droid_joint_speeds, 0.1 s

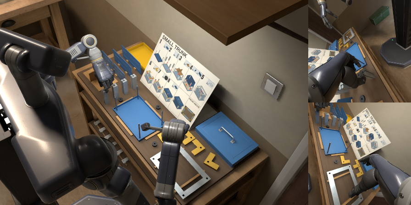R joints 58 49 -67 120 57 -89 2, 422 -148 217, 0 0 -100, 77 64 0, 96, tips 15 -12 123, 21 106 124, 4 106 125, -13 107 122, -28 104 102. L joints 82 54 -74 87 91 -101 -86, 375 338 127, 0 0 -100, 1 100 0, 21, tips 15 -22 124, 15 -72 125, 6 -43 75, -10 -40 66, -21 -39 59. Torso joints 654. Base. Camera -33 -646 1222, 38 53 -76, 81 -59 0

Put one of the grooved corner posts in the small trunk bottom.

[0.00, 0.00, 0.00, 0.00, 0.00, 0.00, 0.00, 0.00, 0.000, 0.000, 0.000, 0.000, 0.000, 0.000, 0.000, 0.000, 0.000, 0.000, 0.000, 0.000, 0.000, 0.000, 0.000, 0.05, -0.11, -0.08, -0.07, -0.11, 0.06, -0.14, 0.78, 0.000, 0.000, 0.000, 0.000, 0.000, 0.000, 0.000, 0.000, 0.000, 0.000, 0.000, 0.000, 0.000, 0.000, 0.000, 0.000, 0.000, 0.000, 0.00]
